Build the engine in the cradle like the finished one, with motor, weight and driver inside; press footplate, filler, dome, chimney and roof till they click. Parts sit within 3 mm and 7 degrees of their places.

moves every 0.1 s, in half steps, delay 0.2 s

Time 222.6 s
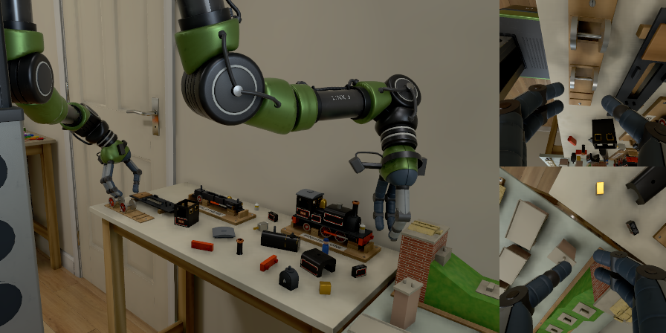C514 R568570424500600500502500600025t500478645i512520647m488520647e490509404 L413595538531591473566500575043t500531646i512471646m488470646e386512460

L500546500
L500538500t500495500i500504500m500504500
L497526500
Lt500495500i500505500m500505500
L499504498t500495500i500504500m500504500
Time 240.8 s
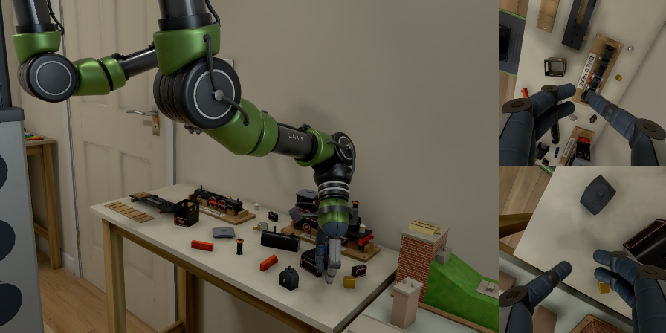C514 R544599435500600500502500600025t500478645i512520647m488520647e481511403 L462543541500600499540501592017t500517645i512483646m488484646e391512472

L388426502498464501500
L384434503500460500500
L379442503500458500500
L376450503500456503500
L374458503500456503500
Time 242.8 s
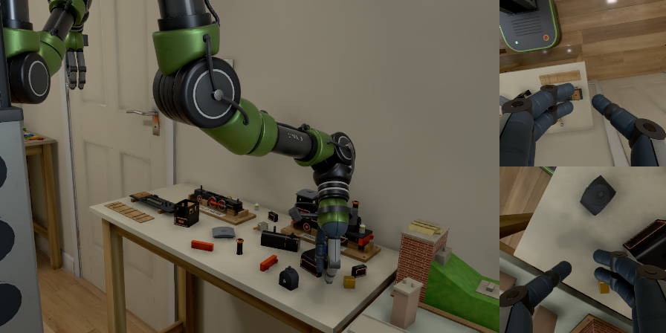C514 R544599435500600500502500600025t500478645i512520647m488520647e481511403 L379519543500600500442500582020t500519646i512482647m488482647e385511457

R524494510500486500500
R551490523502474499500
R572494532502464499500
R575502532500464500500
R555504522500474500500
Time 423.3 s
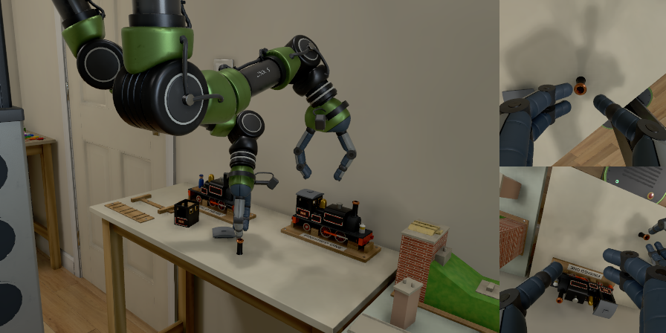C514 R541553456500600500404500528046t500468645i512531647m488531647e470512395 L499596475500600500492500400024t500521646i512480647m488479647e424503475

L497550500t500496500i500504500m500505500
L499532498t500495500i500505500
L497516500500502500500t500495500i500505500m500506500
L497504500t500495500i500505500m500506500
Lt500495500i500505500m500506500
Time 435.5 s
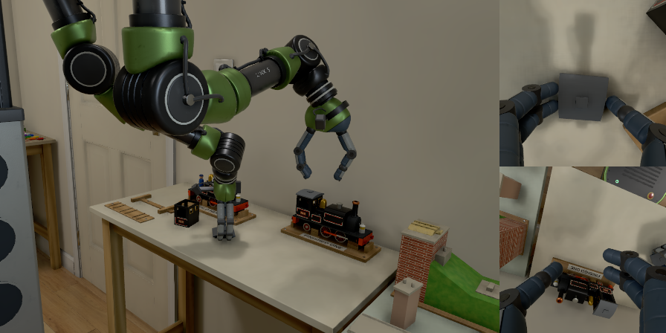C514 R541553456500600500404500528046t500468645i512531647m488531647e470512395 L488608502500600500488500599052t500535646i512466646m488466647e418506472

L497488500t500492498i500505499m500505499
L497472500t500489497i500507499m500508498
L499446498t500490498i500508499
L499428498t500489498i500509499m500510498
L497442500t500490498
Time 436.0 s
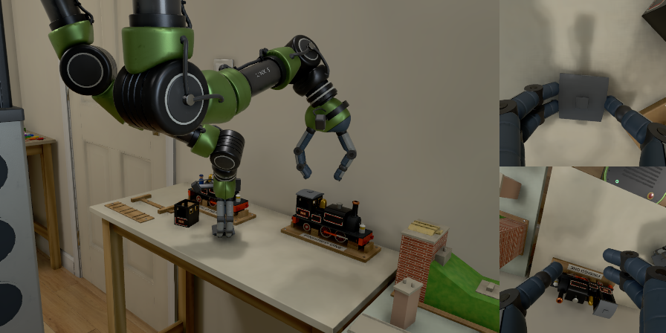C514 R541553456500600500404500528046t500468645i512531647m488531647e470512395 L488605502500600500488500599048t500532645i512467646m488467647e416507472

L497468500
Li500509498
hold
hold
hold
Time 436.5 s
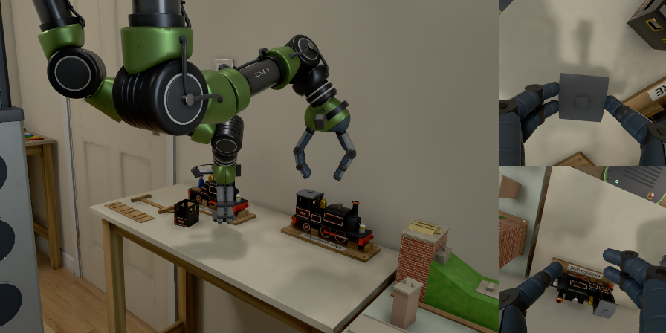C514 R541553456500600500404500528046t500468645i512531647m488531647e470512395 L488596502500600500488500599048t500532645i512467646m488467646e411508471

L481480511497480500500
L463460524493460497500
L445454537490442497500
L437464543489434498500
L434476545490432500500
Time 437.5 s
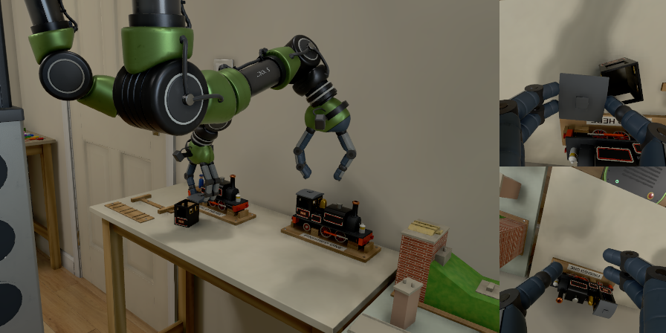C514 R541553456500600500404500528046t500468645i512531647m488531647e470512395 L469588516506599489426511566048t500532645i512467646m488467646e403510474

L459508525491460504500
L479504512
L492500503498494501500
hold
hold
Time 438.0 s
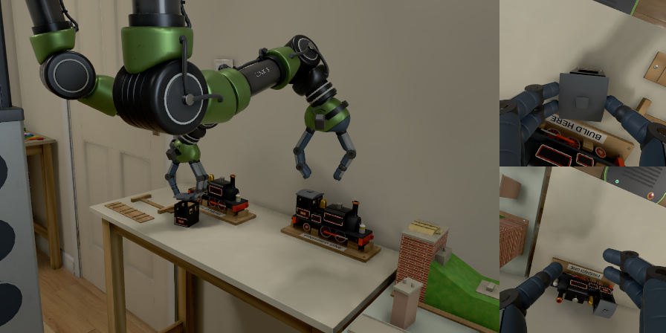C514 R541553456500600500404500528046t500468645i512531647m488531647e470512395 L461590521507599485410513542048t500532645i512467646m488467646e402510477

L500506497
L500514497503502500500
L500516497
L499512498
L498506504
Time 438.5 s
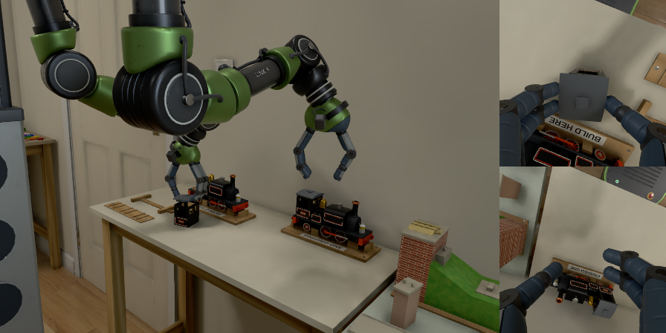C514 R541553456500600500404500528046t500468645i512531647m488531647e470512395 L461591521506599486410512542048t500532645i512467646m488467646e403510477

L496502508
L496502505507498503500
L497504500514498505500
L499504496519500509500
L500504493519500509500
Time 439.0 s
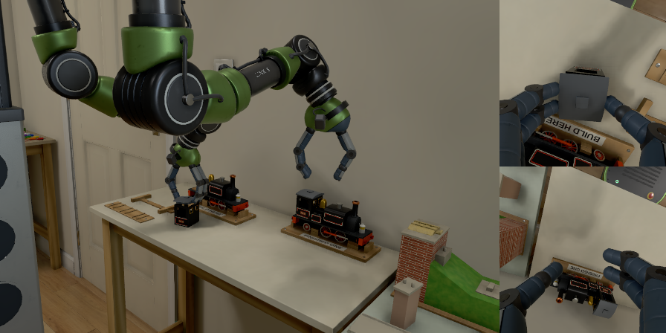C514 R541553456500600500404500528046t500468645i512531647m488531647e470512395 L461593522506599488410510542048t500532645i512467646m488467646e403510478

L501504494515500507500
L501504494
hold
hold
hold
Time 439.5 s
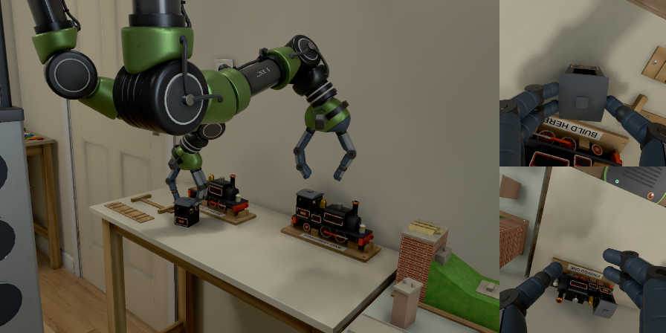C514 R541553456500600500404500528046t500468645i512531647m488531647e470512395 L461594521501600499410501543048t500532645i512467646m488467646e404510476

Lt500493499i500507499m500507499
Lt500498500i500502500m500503500
Lt500501500i500499500m500499500
L499496498t500502500i500498500m500498500
L499486498t500503500i500496500m500496500
L499476498t500504500i500496500m500496500
L497470500
L500470497t500503500
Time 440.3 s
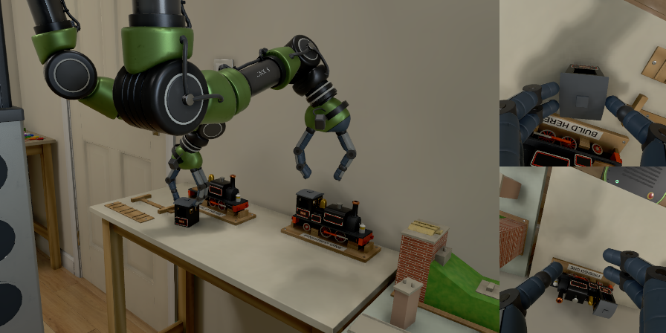C514 R541553456500600500404500528046t500468645i512531647m488531647e470512395 L461592521501600499410501543055t500536645i512464646m488464647e404510476

L517478490
L536486481501500502500
L545492477t500501500
L545498477503500500500
L528506485
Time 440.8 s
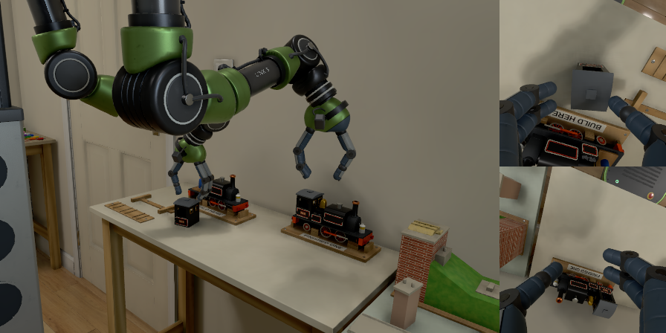C514 R541553456500600500404500528046t500468645i512531647m488531647e470512395 L466588518500600499410500543060t500539645i512462646m488462647e406509476

L513512491
L502516496
L499518498500500500500
L499518498
L499518498
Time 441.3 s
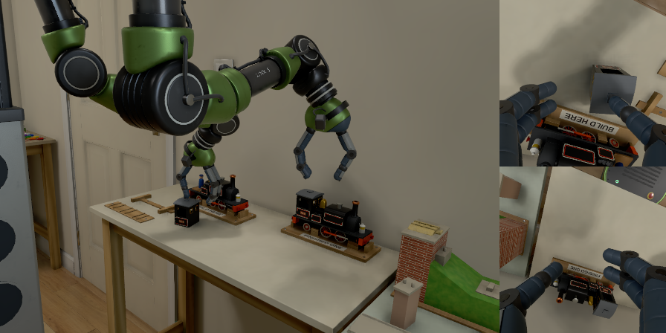C514 R541553456500600500404500528046t500468645i512531647m488531647e470512395 L470590516500600500410500543060t500539645i512462646m488462647e410508477

L499524498t500500501
L498528497
L498532497t500499502
L496536498
L493538497
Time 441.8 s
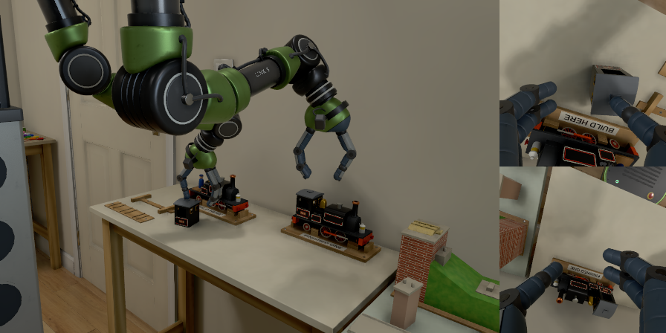C514 R541553455500600500404500528046t500468645i512531647m488531647e470512395 L471591516497600502409497542062t500541644i512462646m488462647e413507478

L493538497
Lt500496503
L492538499t500495503
hold
Lt500493503
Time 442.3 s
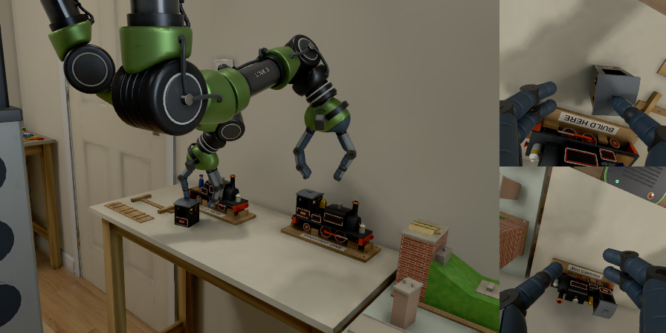C514 R541553455500600500404500528046t500468645i512531647m488531647e470512395 L471592516495600503410494542064t500543644i512462646m488462647e415507478

hold
L490536500t500492503
L490530500
L490520500t500492502
L491512501t500492502
L491504501t500492501
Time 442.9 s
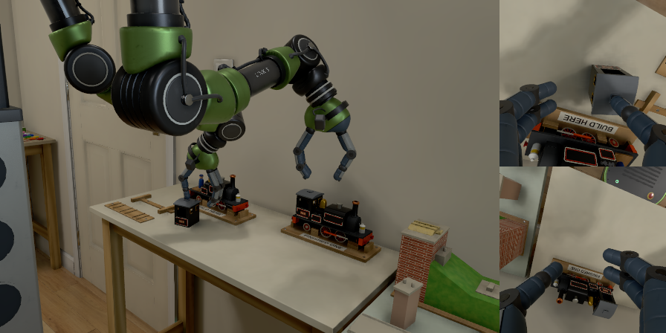C514 R541553455500600500404500528046t500468645i512531647m488531647e470512395 L471591516494600504410493542062t500541646i512462646m488462647e415507478

L492492503
L494484502496504491500t500498500i500495500m500495500
L491482501498526497500t500502500
L487486502501548504500t500507499
L484492505501566509500t500507498
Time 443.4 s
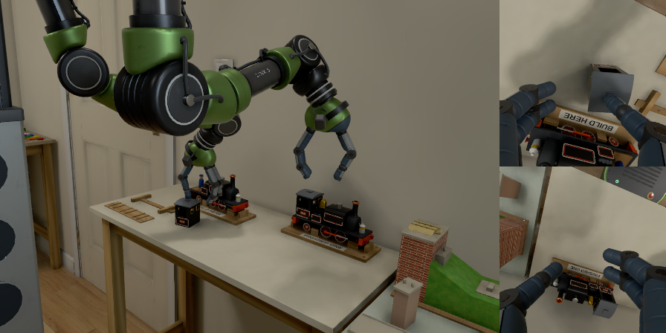C514 R541553456500600500404500528046t500468645i512531647m488531647e470512395 L470589517498600501411498546060t500536647i512459646m488459647e410509476

L485494506501572512500
L485496506502574513500t500503499
L486498505501572514500
L488498504501572514500
L488498504498572514500
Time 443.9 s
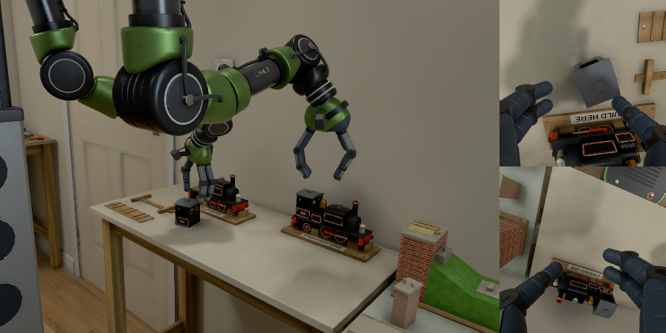C514 R541553456500600500404500528046t500468645i512531647m488531647e470512395 L467588518491600504443492582069t500543645i512457646m488457647e404510473

L489498505496572515500
L488498504495572516500
L488496504493572517500
L486498505493572517500
L485498506490570517500
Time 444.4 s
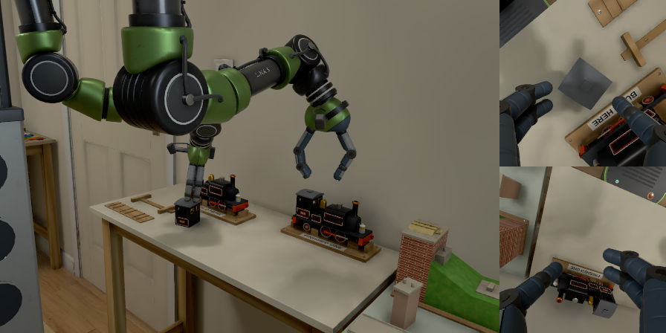C514 R541553456500600500404500528046t500468645i512531647m488531647e470512395 L465587519482598508495491600069t500543646i512457646m488457647e397511470

L483498507490566517500
L488496504494546512500
hold
L497498500
L497500500500502500500
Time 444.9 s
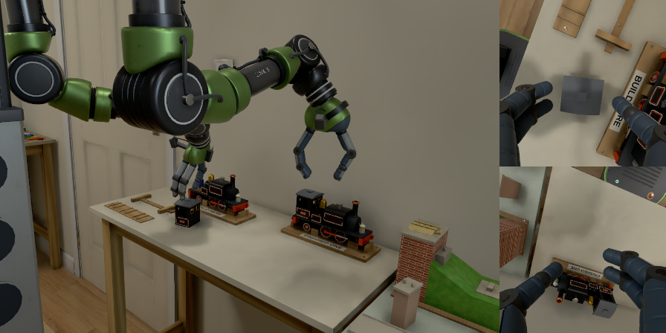C514 R541553456500600500404500528046t500468645i512531647m488531647e470512395 L462587521475596512542500591069t500543646i512457646m488457647e390512468

hold
hold
L499520498
L500542497499498498500
L500558497
L502562499
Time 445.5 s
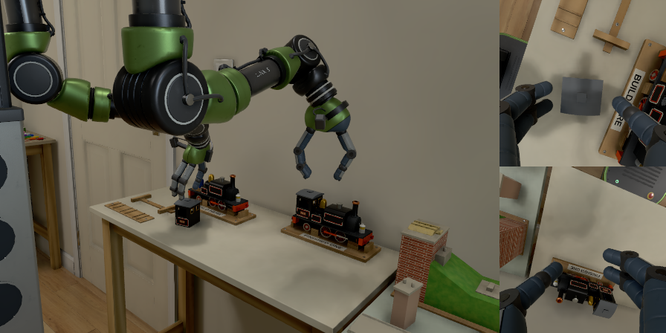C514 R541553456500600500404500528046t500468645i512531647m488531647e470512395 L462587521475596512543500590069t500543646i512457646m488457647e390512468

L500562500500500500500
L499558498
L499548498
L496538498t500496500i500504500m500504500
L499524498t500493500i500506500m500506500
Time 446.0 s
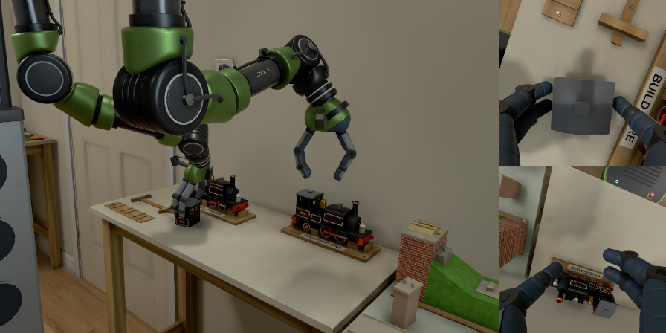C514 R541553456500600500404500528046t500468645i512531647m488531647e470512395 L462602521475596511542500591069t500544646i512457646m488457647e396511470

L497514500t500496500i500503500m500503500
Lt500498500i500503500m500503500
Lt500495500i500505500m500505500
hold
L499496498t500495500i500505500m500505500
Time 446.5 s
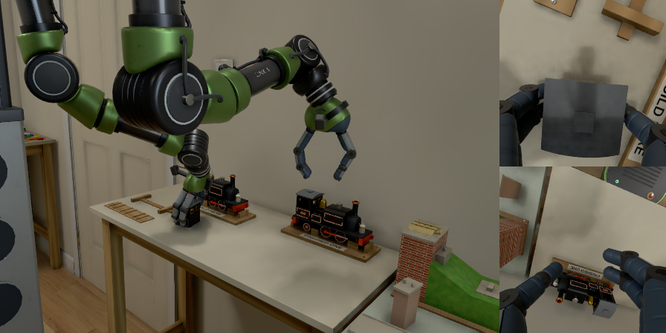C514 R541553456500600500404500528046t500468645i512531647m488531647e470512395 L462606521475596511542500591060t500539646i512461646m488461647e397511471

L499486498i500502500m500502500
L499470498t500493498i500505499m500505499
L499446498t500489498i500508499m500508499
L500430500
L499442498t500489498i500510499m500510499
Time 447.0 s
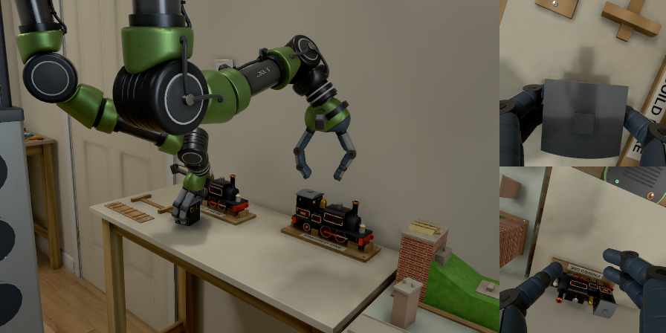C514 R541553456500600500404500528046t500468645i512531647m488531647e470512395 L462603521475596511542500591052t500535645i512465646m488465647e395511470

hold
Lm500510498
hold
hold
hold
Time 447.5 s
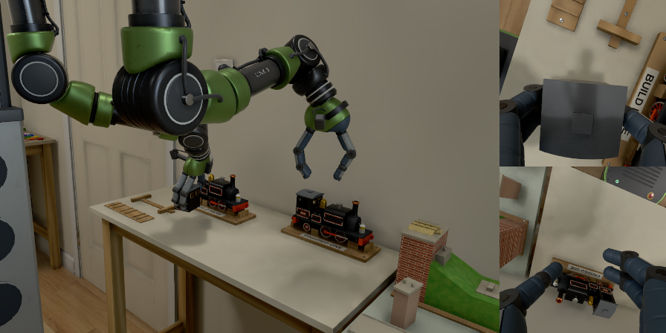C514 R541553456500600500404500528046t500468645i512531647m488531647e470512395 L462595520475596511542500591051t500534645i512466647m488466647e392512469

L501464514500504500500
L502432530500508500500
L505412555500512500500
L507414574498516501500
L511428593498518501500
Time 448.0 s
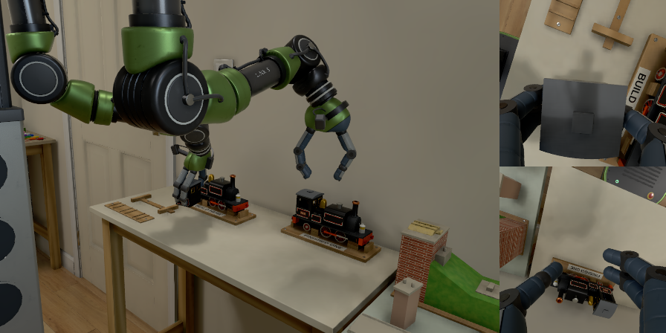C514 R541553456500600500404500528046t500468645i512531647m488531647e470512395 L462588524476596512545500589051t500534645i512466647m488466647e391512469

L515446605498522501500
L515470613501522502500
L514490615501524502500
L511510603501520502500
L509522585500518500500
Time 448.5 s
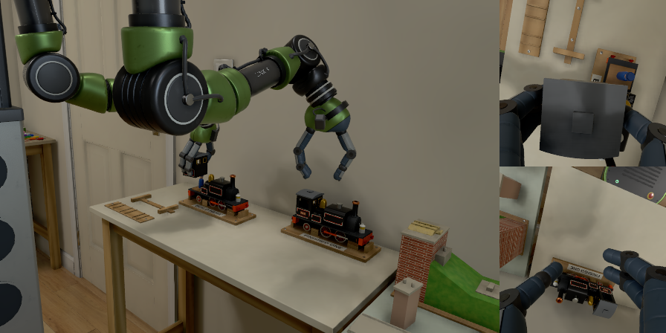C514 R541553456500600500404500528046t500468645i512531647m488531647e470512395 L465576543476596514556502583051t500534645i512466647m488466647e396511474

L505520551
L502510523
L499500506502502499500
hold
hold
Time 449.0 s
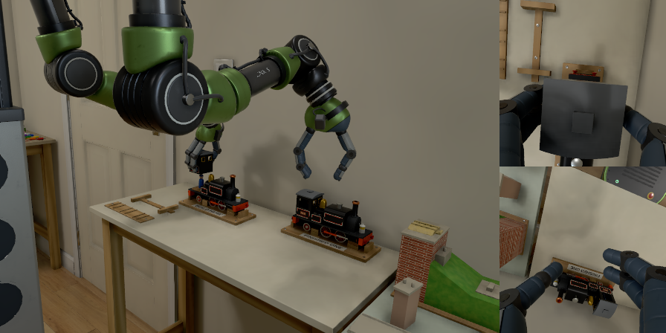C514 R541553456500600500404500528046t500468645i512531647m488531647e470512395 L467579560477596516565503576051t500534645i512466647m488466647e404509482

L498512497
L498524497
L498536497
L498538497500500497500
L492538496501500484500
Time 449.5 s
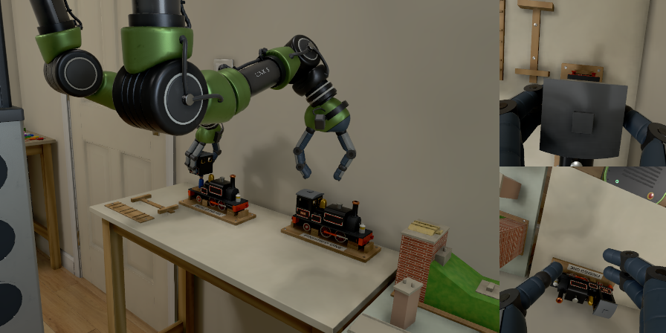C514 R541553456500600500404500528046t500468645i512531647m488531647e470512395 L467581560478596517566502575051t500534645i512466647m488466647e404509482

L488532497500500473500
L488526497500500476500
L492520499
L496516498501500494500
L500512500
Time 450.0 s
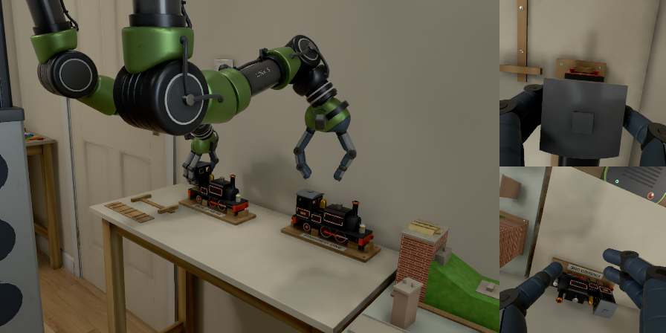C514 R541553456500600500404500528046t500468645i512531647m488531647e470512395 L466589559489598516565495575051t500534645i512466647m488466647e400510480

L504508499
L509504499
L509502499500500507500
L509502499501500514500
L506504498500500520500
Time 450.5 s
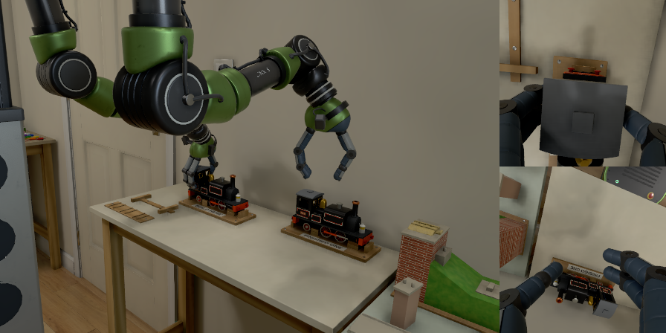C514 R541553456500600500404500528046t500468645i512531647m488531647e470512395 L467592559491598517565493575051t500534645i512466647m488466647e401510481

L506504498501500522500
L502502499
L499502498500500507500
hold
hold
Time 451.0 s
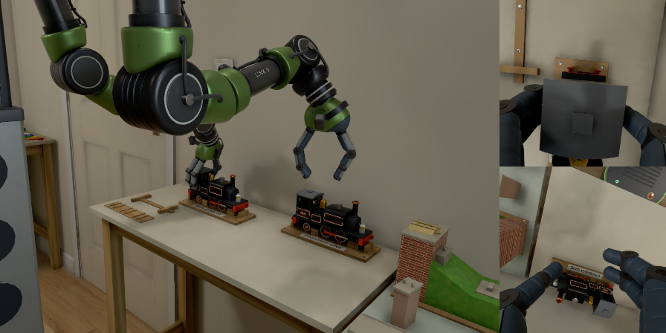C514 R541553456500600500404500528046t500468645i512531647m488531647e470512395 L468593559479596517566501576051t500534645i512466647m488466647e406508484

hold
hold
hold
Lt500495499i500505499m500505499
L499496498t500501500i500501500m500501500
Lt500501500i500498500m500498500
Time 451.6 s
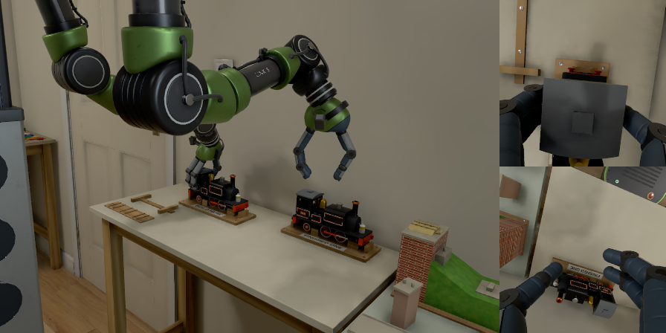C514 R541553456500600500404500528046t500468645i512531647m488531647e470512395 L468593559478596517566502575051t500534645i512466647m488466647e407508484

L499492498t500502500i500497500m500497500
L499474498t500503500i500496500m500496500
L498448497t500508500i500493500m500493500
L496418495t500507500
L496396491502498499500i500496500m500496500
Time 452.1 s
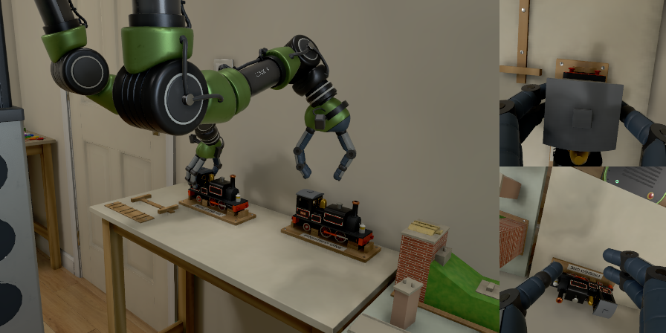C514 R541553456500600500404500528046t500468645i512531647m488531647e470512395 L468589559478596517566502575060t500539645i512462647m488462647e405508483

L491388477502496499500
L485392459500494497500
L475404439499494498500
L471418422
L465440407500502503500
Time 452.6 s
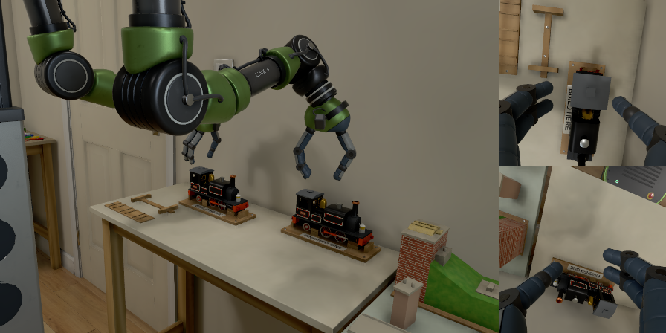C514 R541553456500600500404500528046t500468645i512531647m488531647e470512395 L465567553479596517564500577068t500544645i512458647m488458647e398511476

L462460399498506504500
L463484404498506504500
L467500417
L479506446
hold
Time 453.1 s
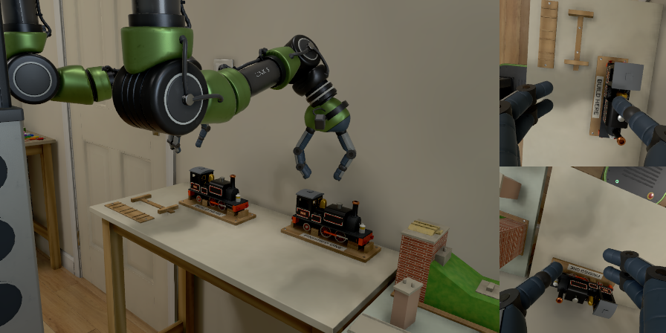C514 R541553456500600500404500528046t500468645i512531647m488531647e470512395 L459558535478596517565501576069t500544645i512458647m488458647e387512467

hold
hold
hold
hold
hold
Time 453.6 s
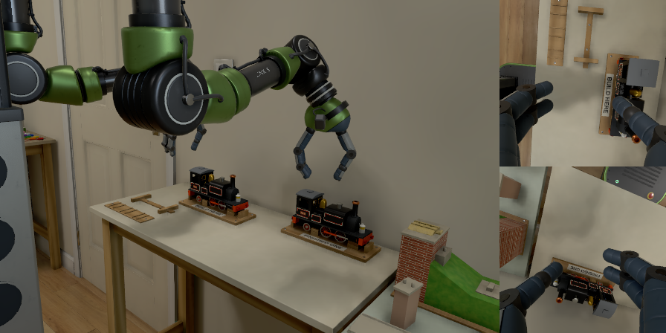C514 R541553456500600500404500528046t500468645i512531647m488531647e470512395 L457559530478596517565502576069t500544645i512458647m488458647e383512465

hold
hold
hold
hold
hold
hold
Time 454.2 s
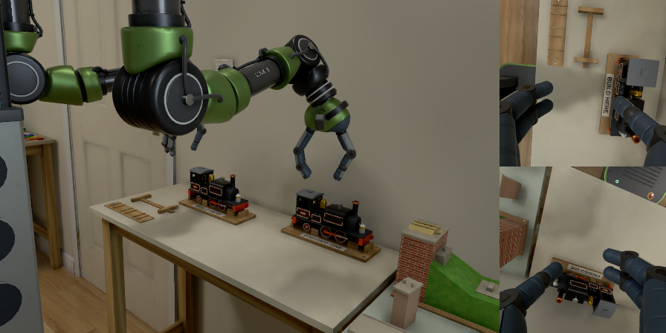C514 R541553456500600500404500528046t500468645i512531647m488531647e470512395 L457559530478596517565502576069t500544645i512458647m488458647e383512465

hold
hold
hold
hold
hold
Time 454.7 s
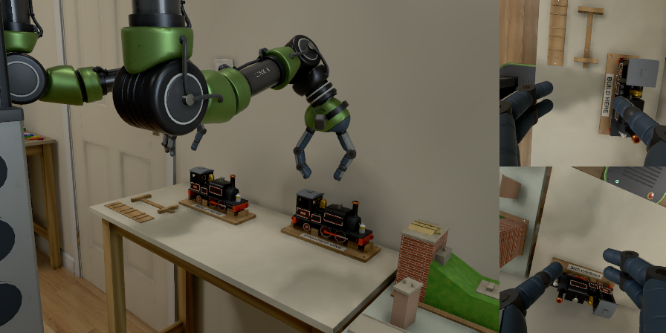C514 R541553456500600500404500528046t500468645i512531647m488531647e470512395 L457559530478596517565502576069t500544645i512458647m488458647e383512465

done
